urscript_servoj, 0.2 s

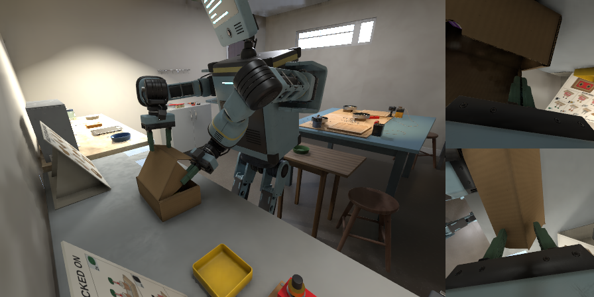R joints 96 21 -79 95 82 -99 -15, 468 -62 197, 7 -1 -100, 100 -4 7, 56. L joints 112 12 -136 122 -162 89 142, 471 89 113, 89 2 -45, -6 100 -7, 2. Torso joints 500. Base. Camera 771 636 455, -62 -70 -36, -74 67 -4
servoj([1.6819, 0.3635, -1.3839, 1.6655, 1.4243, -1.7220, -0.2548]) # right
rq_move(124) # right
servoj([1.9469, 0.2068, -2.3727, 2.1376, -2.8260, 1.5520, 2.4722]) # left
rq_move(250) # left
set_torso([0.500])
set_base([0.000, 0.000, 0.0000])

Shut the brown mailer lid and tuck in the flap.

servoj([1.6504, 0.3582, -1.4096, 1.6272, 1.3791, -1.6848, -0.2971]) # right
rq_move(141) # right
servoj([1.9547, 0.2106, -2.3614, 2.1333, -2.7940, 1.5368, 2.4590]) # left
rq_move(255) # left
set_base([0.000, 0.000, -0.0002])
